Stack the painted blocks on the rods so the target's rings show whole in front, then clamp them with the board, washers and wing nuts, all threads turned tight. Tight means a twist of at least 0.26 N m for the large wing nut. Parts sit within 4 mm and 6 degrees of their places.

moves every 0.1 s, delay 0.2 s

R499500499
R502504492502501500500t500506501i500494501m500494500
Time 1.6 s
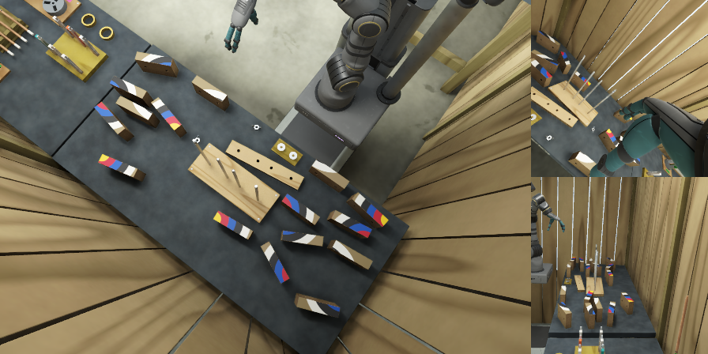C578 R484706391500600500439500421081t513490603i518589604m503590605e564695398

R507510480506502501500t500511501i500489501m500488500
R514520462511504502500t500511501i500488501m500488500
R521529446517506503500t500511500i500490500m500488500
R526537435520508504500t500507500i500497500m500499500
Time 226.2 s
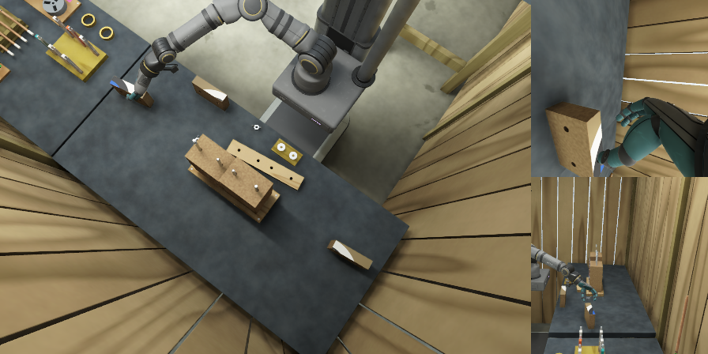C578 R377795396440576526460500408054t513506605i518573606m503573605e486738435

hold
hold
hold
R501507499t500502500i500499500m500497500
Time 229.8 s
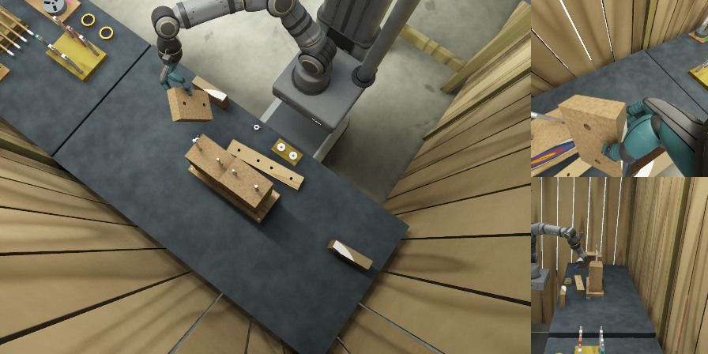C578 R439742364554558439425566495028t513517604i517557605m504557605e508708423

R532473462484531465500
R528480460485532466500
R524485458487532466500
R521493456489533466500
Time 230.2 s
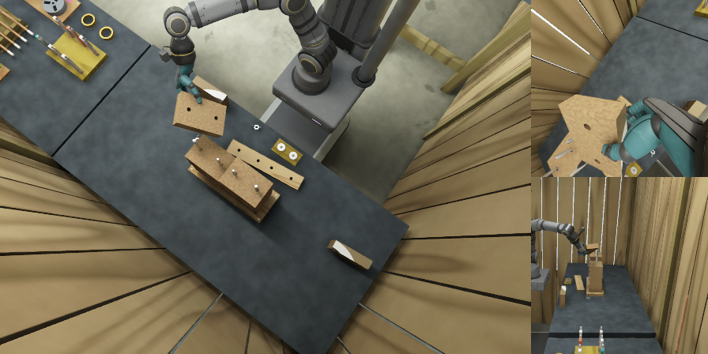C578 R450732352545526414453588502028t513517604i517557605m504557605e516703420

R518499455490532467500
R513507460493528471500
R509512468495522478500
R504511480497514486500
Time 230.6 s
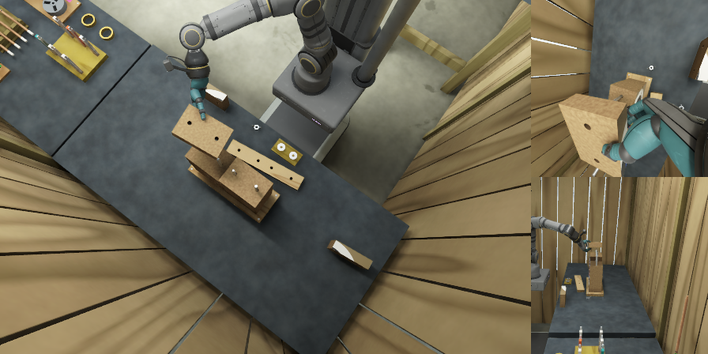C578 R455730338518504402487599501028t513517604i517557605m504557605e525700414

R502507489499508493500
R500502496t502520495
hold
R499500500500500500500
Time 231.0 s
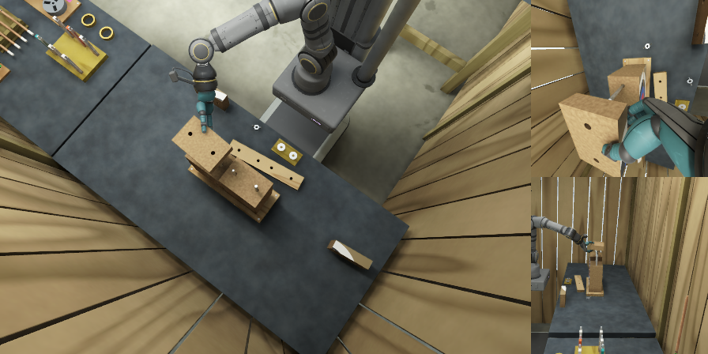C578 R456733333505500400500600500028t513517604i517557605m504557605e527699412

hold
hold
R499501499499498501500
R499502499498496501500e491502509
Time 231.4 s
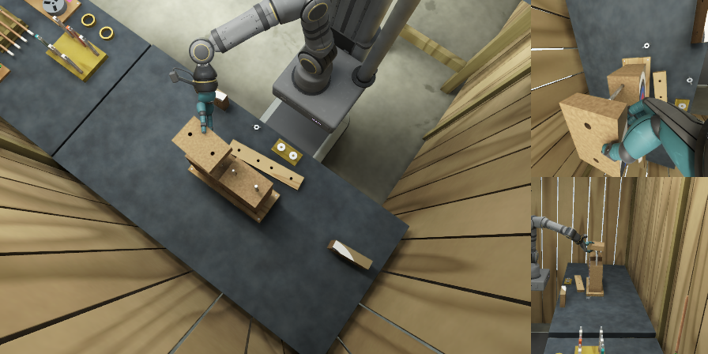C578 R456733333505500400500600500028t513517604i517557605m504557605e527699412

R499503499497494502500
R498504499497494502500
R499504500497495502500
R499505499
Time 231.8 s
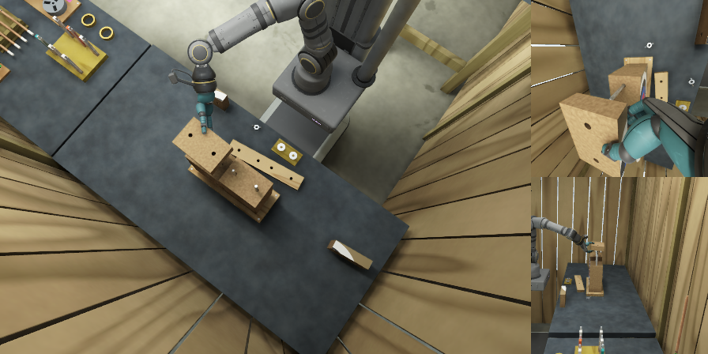C578 R455734333510498401498600498028t513517604i517557605m504557605e524700415

R500508500
R500512500500500500500
R500517500
R499520500
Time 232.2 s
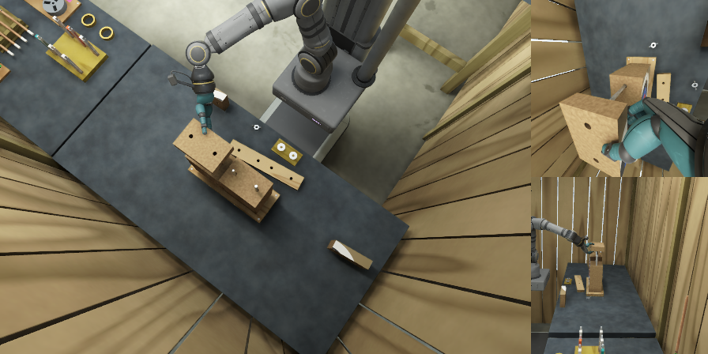C578 R456736333513496401497600496028t513517604i517557605m504557605e522701416

R499523500
R499525500
R500527500
R500528500
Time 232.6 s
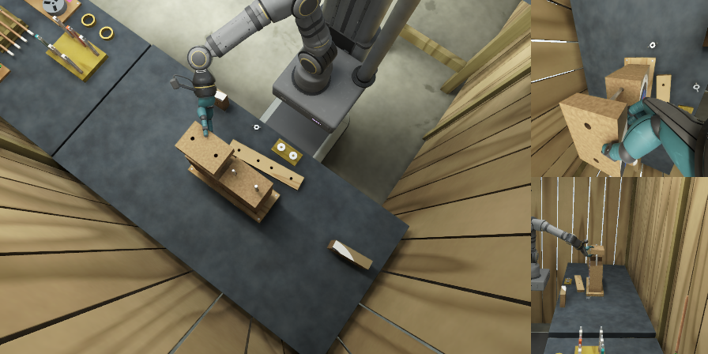C578 R455744333513497401497600496028t513517604i517557605m504557605e520701417

R499529500
R498528500
R499521500
hold
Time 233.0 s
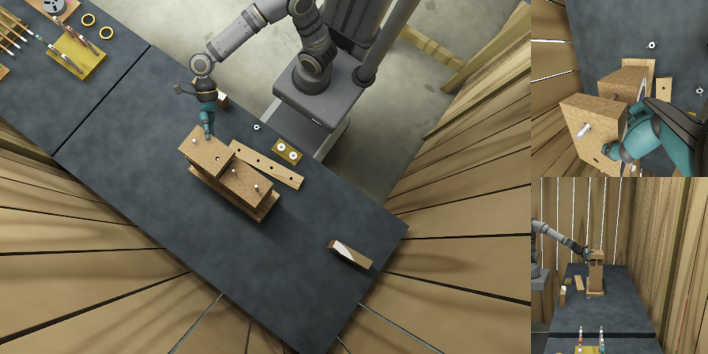C578 R455753333513497401497600496028t513517604i517557605m504557605e517703419

hold
R500501500
hold
hold
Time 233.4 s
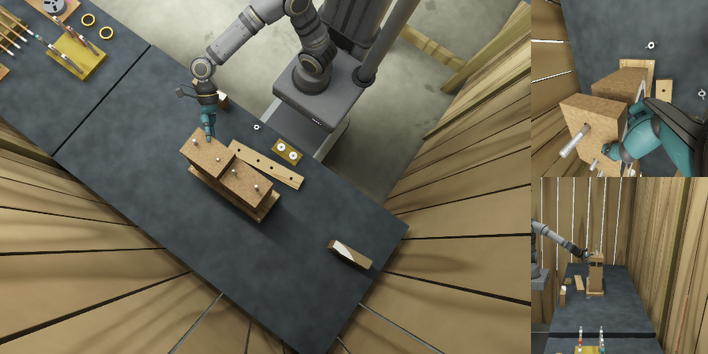C578 R455755333513497401497600496028t513517604i517557605m504557605e516703419

hold
hold
R499499500
hold
hold
R499500500
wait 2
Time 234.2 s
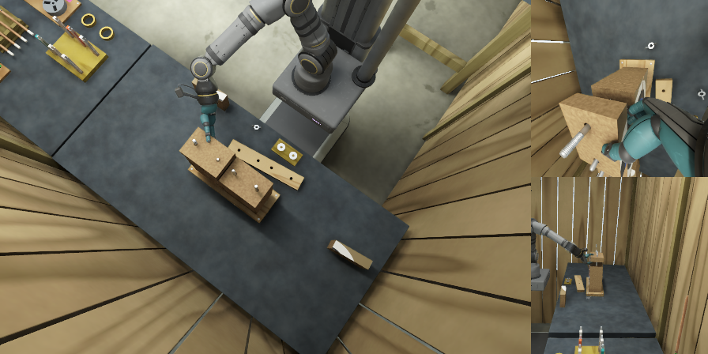C578 R455755333513497401497600496028t513517604i517557605m504557605e516703419

R502502504t501516496i500491497m499494498
R505504507t500505499i500497499m500498499
R507504510t500499500i500501500m500501500
R508504512t500499500i500501500e510497502
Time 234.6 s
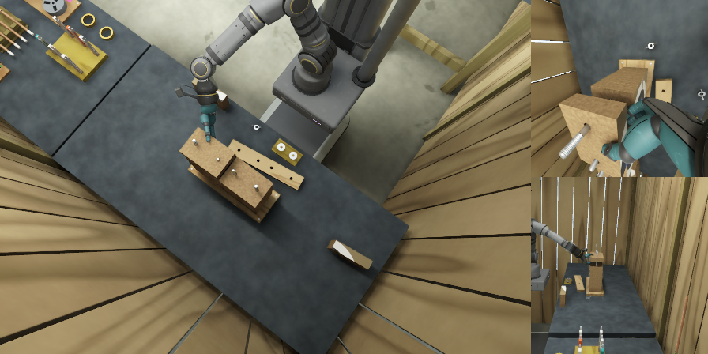C578 R456755333512497401497600496029t514516604i518558605m503557605e516703419

R509505514t499499500i500502500m500502500
R508506512t499498500i500502500m500503500
R507506509t499495500i500507500m500508500
R506506507t499491500i500514500m500512500
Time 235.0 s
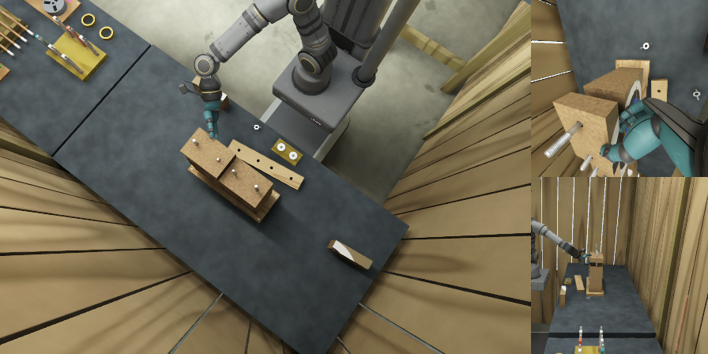C578 R458756337512497401497600496034t514514605i518560605m504560605e519702420

R506503508i500514500m500511500
R507501510500499501500t499496500i500508500
R506499517500497506500
R505499524499493513500i500499500
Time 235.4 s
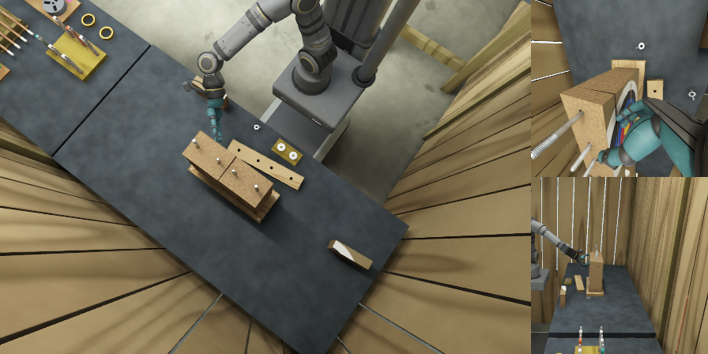C578 R460758340513497401497600496054t513506605i518574606m504572605e522701419

R501504532498488523500i500498500
R496509537497484531500
R492515540497480536500
R489517541497478538500e485510532
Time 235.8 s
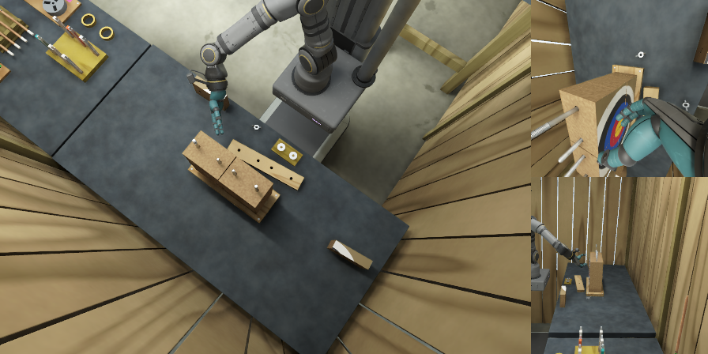C578 R461759348523498403479597494054t512506605i518573606m504572605e526700418

R488519541498476539500e481514538
R486520541498476539500
R485521541499475539500
R484523541499475538500
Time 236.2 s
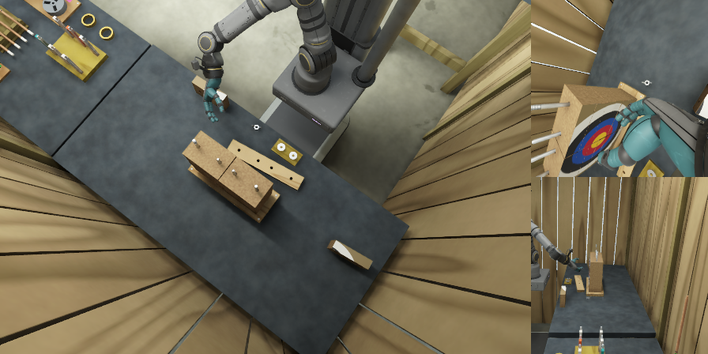C578 R458765363546511412441578479054t512506605i518573606m504572605e521704428

R483525541500475538500
R482526540500474537500
R482528539500473537500
R481528539501473536500
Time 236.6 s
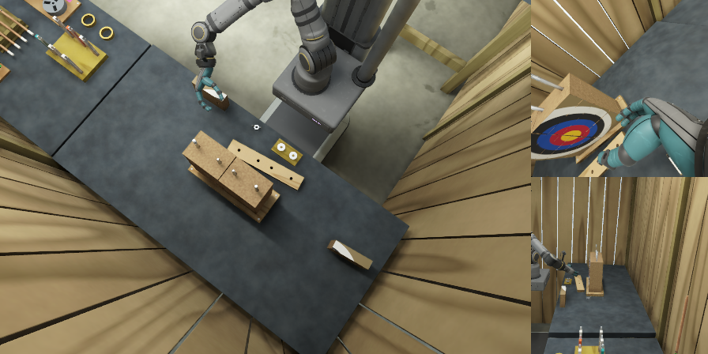C578 R454772375558530424424553463054t512506605i518573606m504572605e515711439

R481529539501472536500
R480530539501472535500
R481531539501471535500
R481533538502471533500
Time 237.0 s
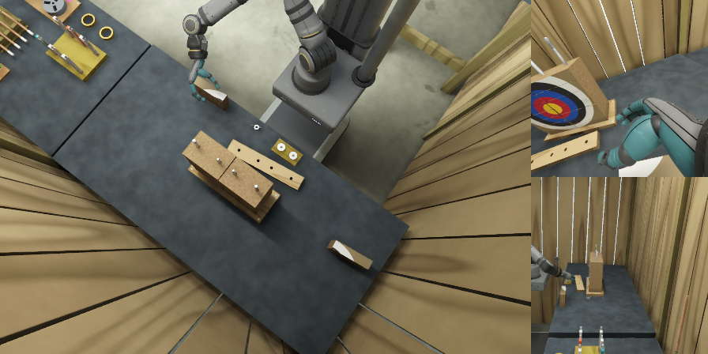C578 R449782387562554443424524440054t512506605i518573606m504572605e508720447

R484533532502475528500
R488532524502481521500
R493523514501488512500
R497513507501494506500
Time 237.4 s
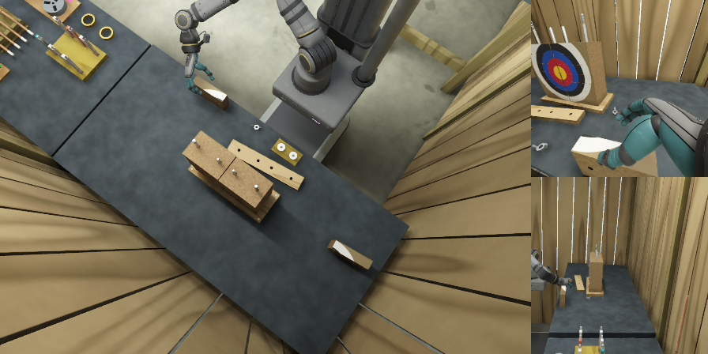C578 R443794399554575461441501419054t512506605i518573606m504572605e503730452

hold
hold
hold
R499507498t500502500i500498500m500497500e499505503
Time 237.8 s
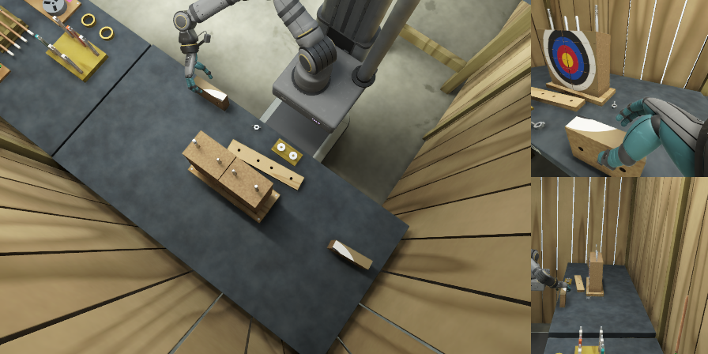C578 R442796401553577464444500417054t512506605i518573606m504572605e501732452

R499514497t500504500i500496500m500495500e497509503
R499518497t500504500i500496500m500495500e496511503
R499517498t500504500i500495500m500495500e496509502
R500511499501500500500t500504500i500495500m500495500e498505501
Rt500504500i500495500m500495500
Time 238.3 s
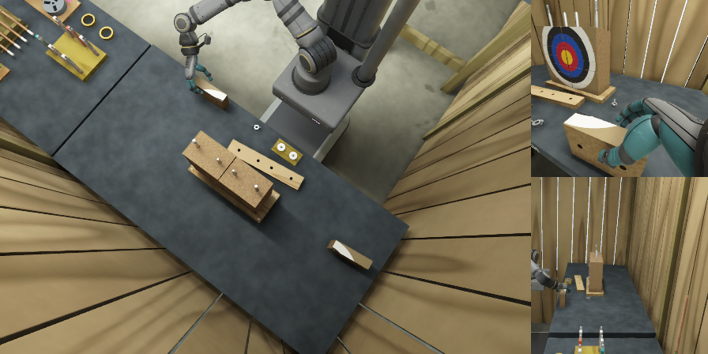C578 R442800400553577464444500417047t513509605i518569606m504568605e500735453

Rt500504500i500495500m500495500
Rt500504500i500494500m500495500
Rt500504500i500494500m500495500
Rt500505500i500494500m500500499
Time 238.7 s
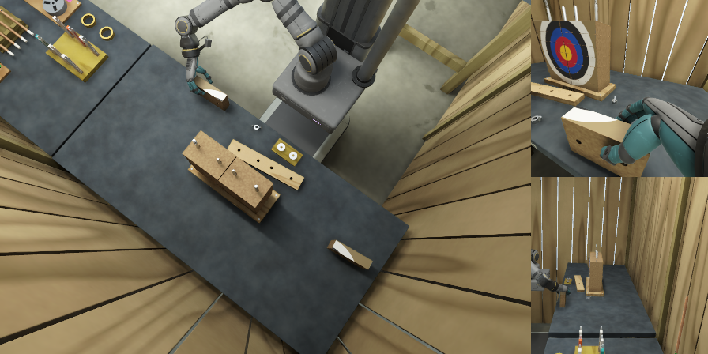C578 R442802400553577464444500417037t513513605i518563606m504562605e500735453

Rt500505500i500494500m500501500
R500499499t500504499i500497499m500498499
R501490497501498501500t501511498i500492498m500495499
R503479493503495502500t501518495i499488496m500492498
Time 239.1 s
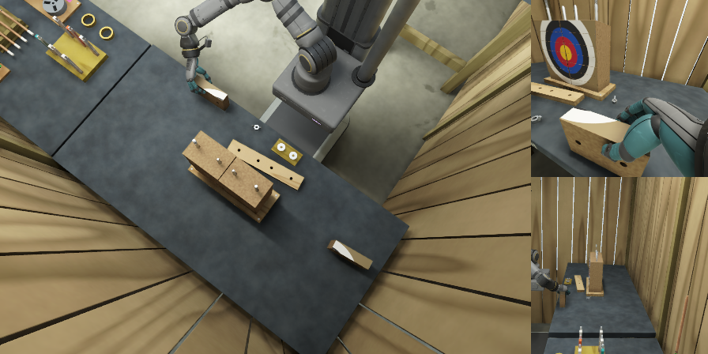C578 R442802400553577464444501417031t513516605i518559606m504561605e500735453

R510462482508486507500t502519495i499487496
R517450471514477511500t502520495i499486496m500493498
R524446462519469514500
R527448458522465516500
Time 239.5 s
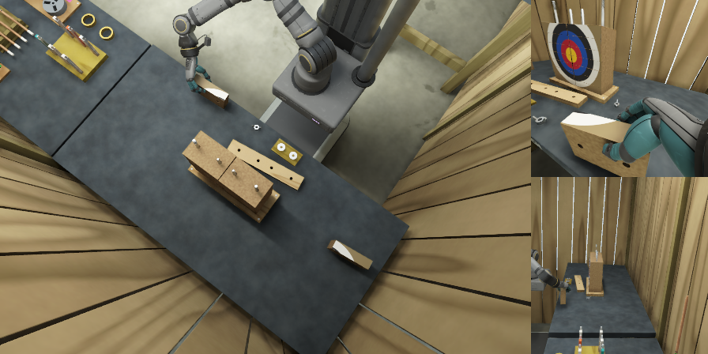C578 R444794397552582475453503412028t512517604i517558605m503559605e501729449

R530453456523464517500
R530456456524463517500
R532458456524464517500
R533459456523464517500
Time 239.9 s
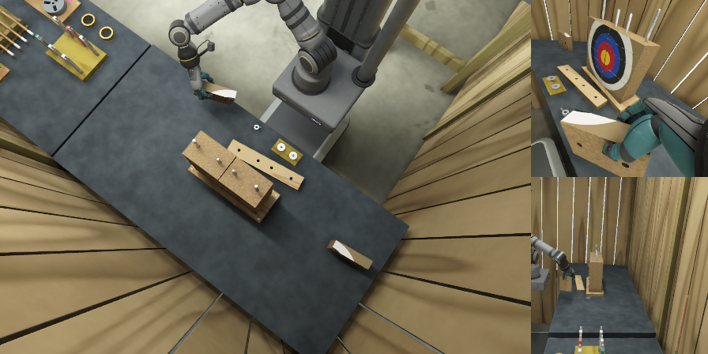C578 R453779385538591514486520403028t512517604i517558605m503559605e505715436

R534459456522464518500e521475459
R535458455522464519500e523478461
R535458455521464520500e525481463
R536458454520464521500e526484464
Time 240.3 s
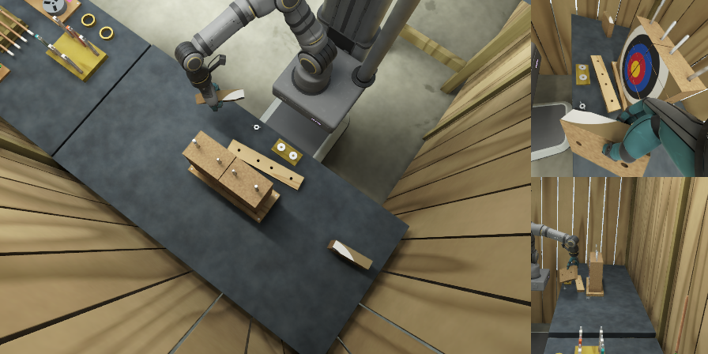C578 R462766373509589546517544412028t512517604i517558605m503559605e511706422

R535459454519464522500e526487467
R534460454517464523500e525490471
R532462453515464524500e522493474
R530465453514463524500e518495478
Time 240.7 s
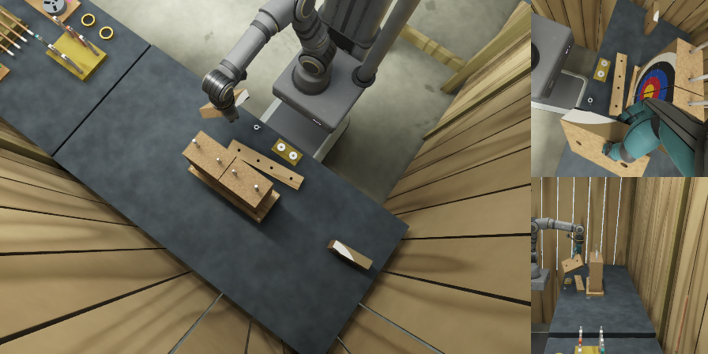C578 R471753359468575559534567434028t512517604i517558605m503559605e519702411

R528467453513463525500e512498480
R525470452512463525500
R523473451511463525500
R522476449510462524500
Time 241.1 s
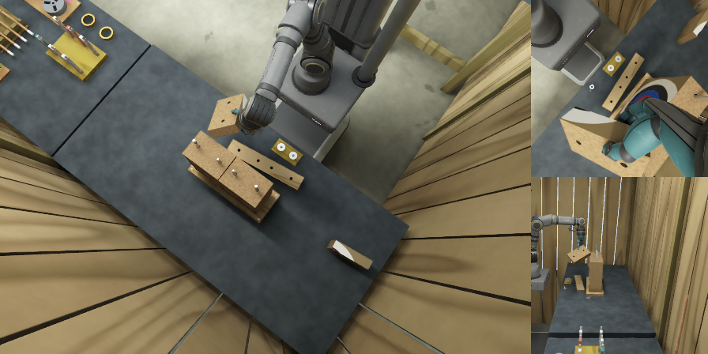C578 R480741342426550545535586462028t512517604i517558605m503559605e524700405

R521480447510462524500
R521483445510462524500
R520487443511462525500
R520491444511463524500
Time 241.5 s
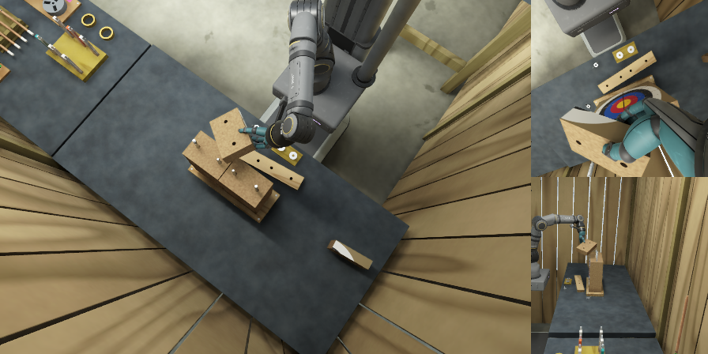C578 R485734327406527518524595482028t512517604i517558605m503559605e524701398

R518498450509468521500
R515503460507474517500
R509505475504483511500
hold
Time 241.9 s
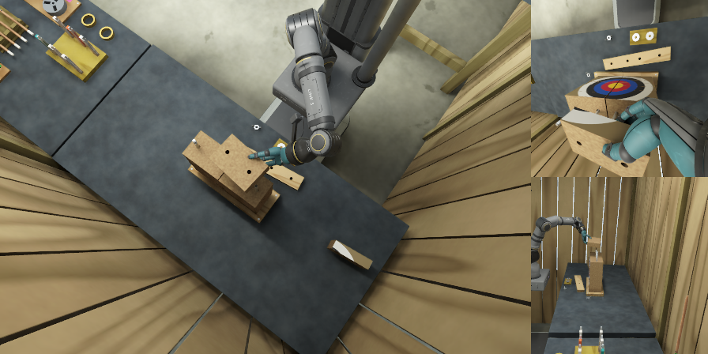C578 R491732310401504485505600498028t512517604i517558605m503559605e523703392

hold
hold
hold
hold
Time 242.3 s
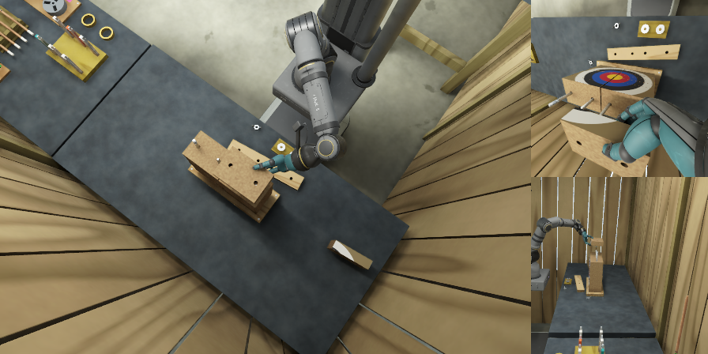C578 R492733307403499477500600500028t512517604i517558605m503559605e523704391

hold
R498500501
hold
hold
hold
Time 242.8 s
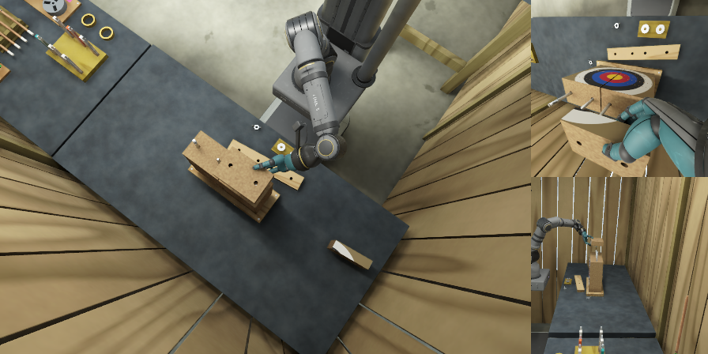C578 R492733307403500477500600500028t512517604i517558605m503559605e523704391

hold
R500503499499502501500
R500507499498503503500
R500512499
R500515499e495503495
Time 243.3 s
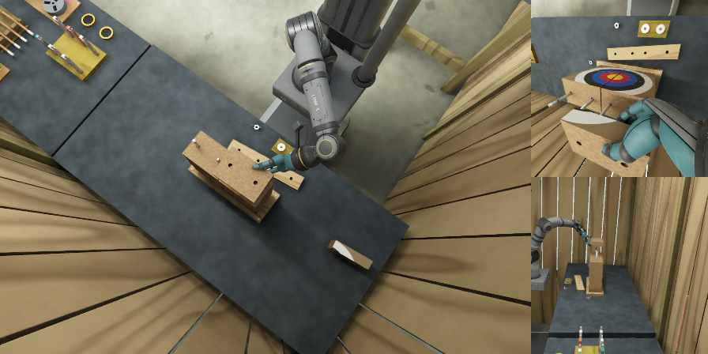C578 R492734307402499478499600499028t512517604i517558605m503559605e522704391

R500518500e494503496
R500520500
R500521500
R500520499
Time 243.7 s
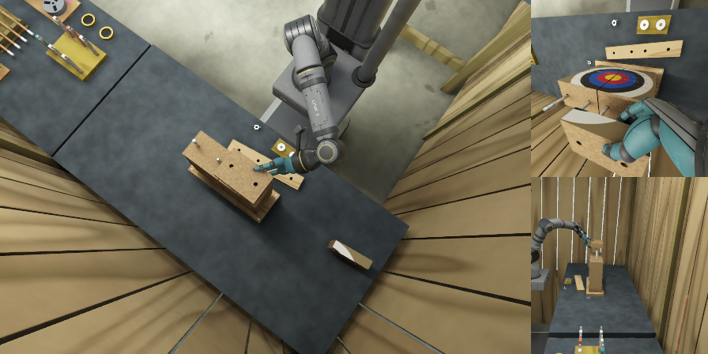C578 R492739306402497480497600498028t512517604i517558605m503559605e521705389

R500515499
hold
hold
hold
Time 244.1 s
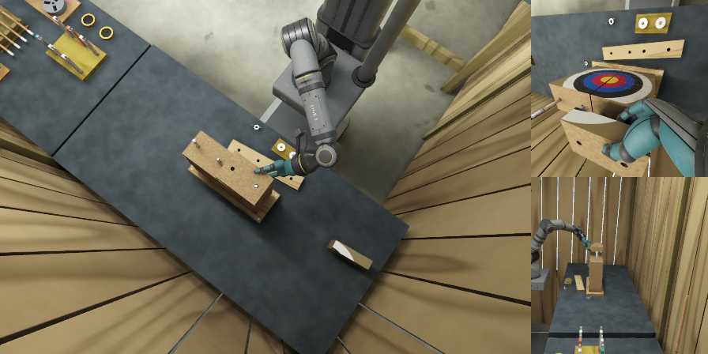C578 R492744306402497479497600498028t512517604i517558605m503559605e520706388

hold
R501503504t501515497i500490498m500495499
R504506508t500505499i500497499m500498499
R506507510t500499500i500501500m500501500
R507506512t500499500i500501500m500501500
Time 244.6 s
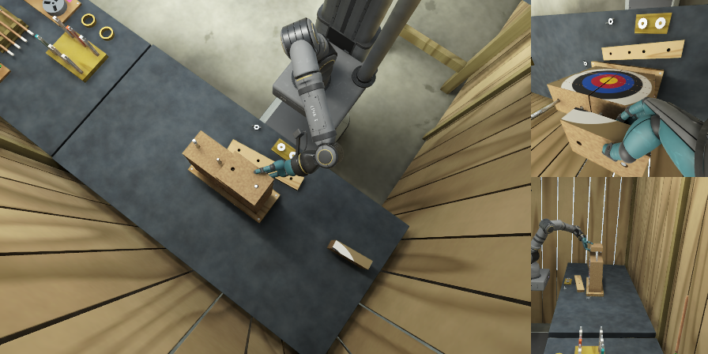C578 R492745307402497479497600498029t512517604i517558606m503559605e520705388

R509506512t502499500i500502500m500502500
R508507511t501498500i500502500m500502500
R506508509t501495500i500507500m500506500
R505508508t500490500i500512500m500511500
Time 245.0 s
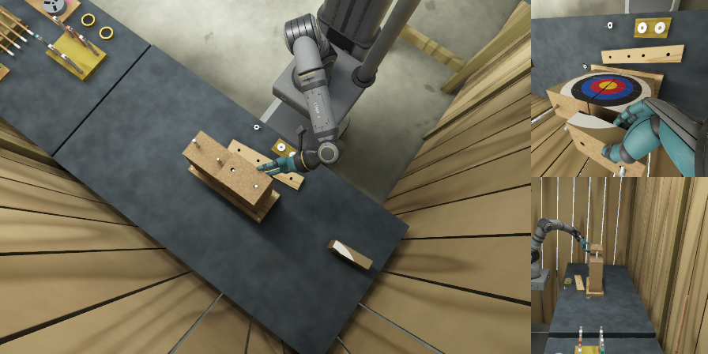C578 R495747310402496479497600498034t512515604i517560606m503561605e522704390

R505505509t500492500m500511500
R507503509499501499500
R514501507496504494500e502499503
R521501503491509489500
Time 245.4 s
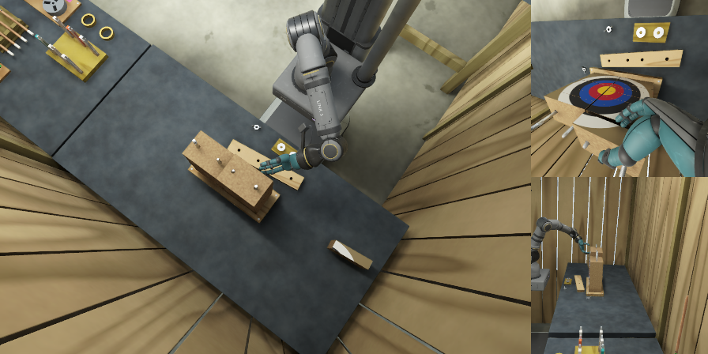C578 R497749313402497480497600498054t512506605i517572606m503574605e524703392

R528506494485515481500
R533512486481520476500m500499500
R536517478478524472500
R537520473477526471500
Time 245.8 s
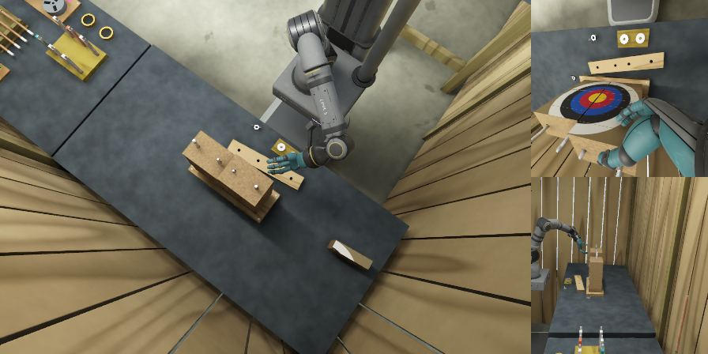C578 R504751313401510491511598485055t512506605i517572606m503573605e523704390

R538521470477527471500
R538522468477528471500
R538521466478528471500e494521470
R537521465478529471500
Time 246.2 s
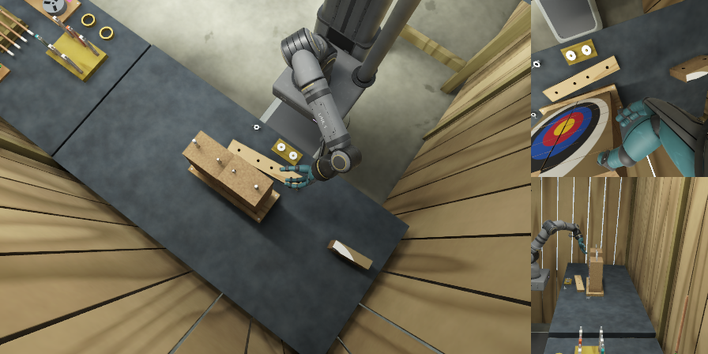C578 R518760303412544515532581452055t512505604i517572606m503573605e520710380

R537521463479529471500
R537521462479530471500
R537521461480530471500
R537521460480531472500
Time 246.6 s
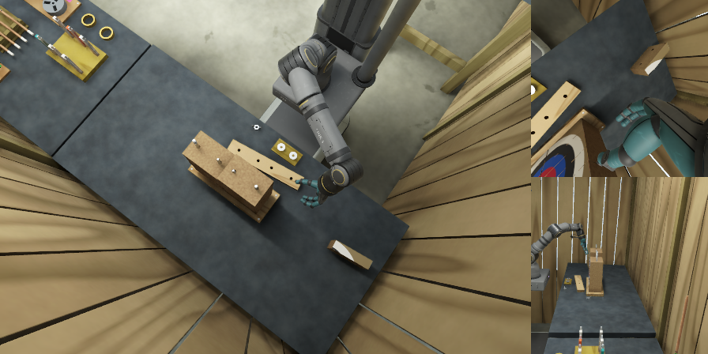C578 R531767292436573526534557425055t512505604i517572606m503573605e519716371

R537521459481531472500
R538521458481531472500e502519481
R538522457482531471500
R539522457482532471500
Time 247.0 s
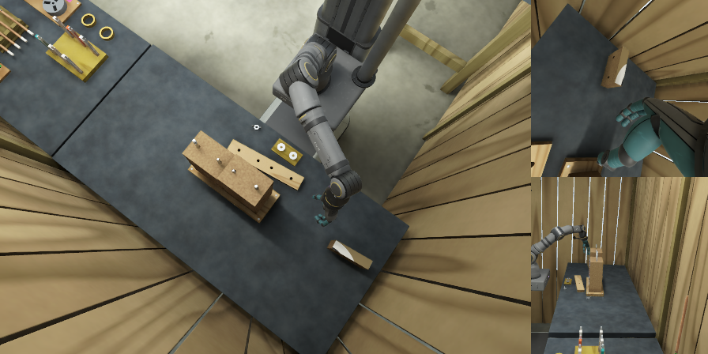C578 R544775279470592526519532407055t512505604i517572606m503573605e521722365

R539523456482532471500
R539522455482532472500
R539523455482532472500
R538523454482532471500
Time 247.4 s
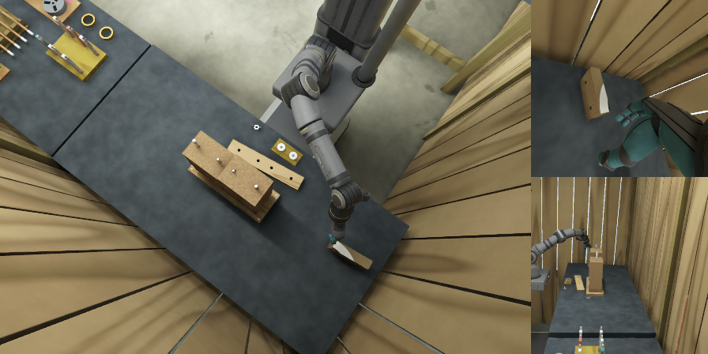C578 R557782265506599512492512401055t512505604i517572606m503573605e523727359

R537525455482531471500
R535527458482530473500e523521483
R528528466485525478500
R521526475488518483500
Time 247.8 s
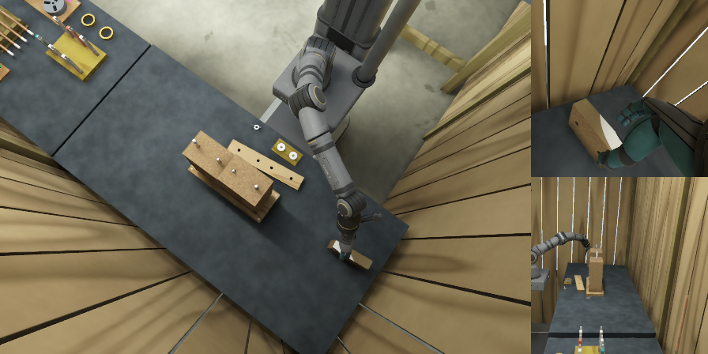C578 R568789252532594491464503407055t512505605i517572606m503573605e529733354

R512519486
R505510493496505495500
hold
hold
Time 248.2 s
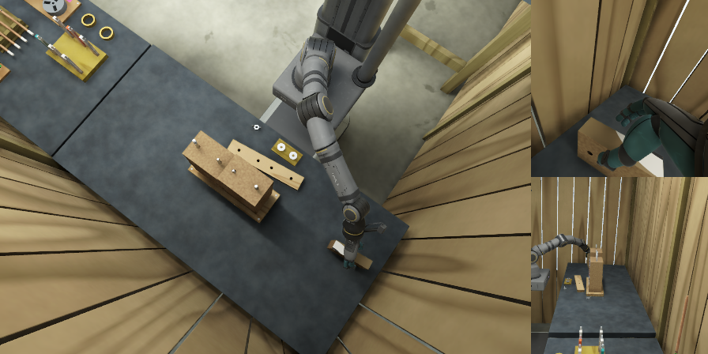C578 R574796245543587476450500413055t512505604i517572606m503573605e534738351

hold
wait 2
R499507501t500503500i500498500m500497500
R500513502t500505500i500496500m500495500
R500518502
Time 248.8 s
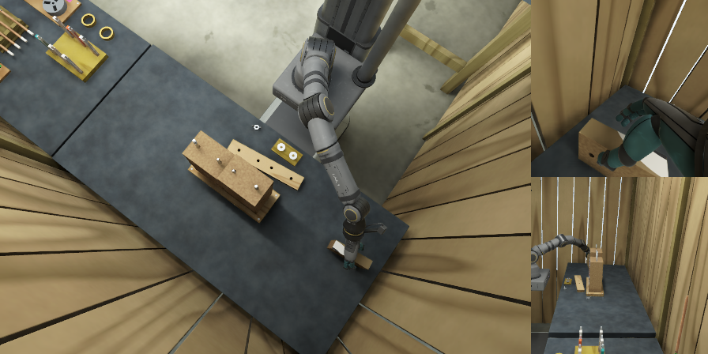C578 R574796245543587475450500414054t512506605i517572606m503572605e534738351

R500516502t500505500i500495500m500495500
R500511501t500504500i500496500m500495500
Rt500504500i500495500m500495500
Rt500504500i500495500m500495500
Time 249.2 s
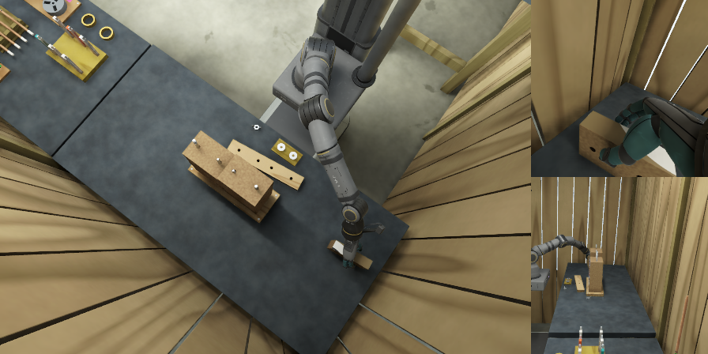C578 R575801245543587475450500414043t512511605i517567606m503566605e535739350

Rt500504500i500494500m500495500
Rt500504500i500494500m500495500
Rt500504500i500494500m500495500
Rt500501500i500494500m500499500
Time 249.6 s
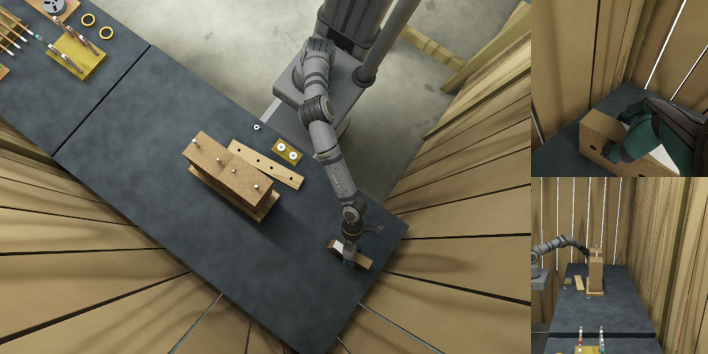C578 R575802245543587475450500414032t513515605i517560606m503560605e535740350

R499498501t501505499i500497499m500499499
R498492503501498499500t501514497i500492497m500496498
R495483506504497499500t502522494i500488496m500494498
R490473513510492499500t502522494i500487496m500493498
